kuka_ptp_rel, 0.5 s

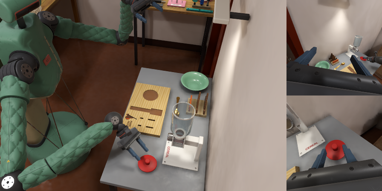R joints 25 70 -25 123 -158 85 73, 729 -554 864, 67 -48 -57, -58 -81 0, 52. L joints 60 23 -20 121 -127 76 5, 762 73 1247, 71 -68 -17, -71 -68 -20, 110. Torso joints 524. Base. Camera 759 -1217 1958, -3 69 -72, 100 4 0

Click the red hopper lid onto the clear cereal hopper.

R: PTP_REL {A1 -0.84, A2 -1.64, A3 -1.20, A4 -3.76, A5 -2.95, A6 -3.56, A7 -0.32}
R: GRIP(41.7)
